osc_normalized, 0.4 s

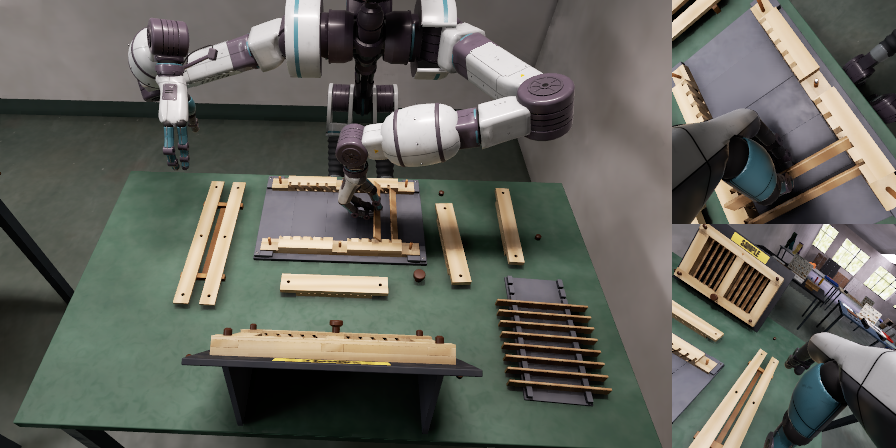R 501 -459 279, 0 0 -100, 100 0 0, 119, tips 21 -14 152, 30 130 154, 6 130 155. L 499 26 52, 2 68 -73, -3 73 68, 0, tips 21 -48 152, 33 -68 154, 9 -69 154. Base. Camera 1409 -53 1055, -64 -2 -76, -3 100 0

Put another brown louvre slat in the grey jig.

[0.000, 0.000, 0.000, 0.000, 0.000, 0.000, -1.00, 0.000, 0.000, 0.000, 0.000, 0.000, 0.000, 0.000, 0.000, 0.000, -0.021, 0.016, -0.017, 0.000, 0.014, -0.014, 0.99, 0.000, 0.000, 0.000, 0.000, 0.000, 0.000, 0.000, 0.000, 0.000, 0.000, 0.000, 0.000]
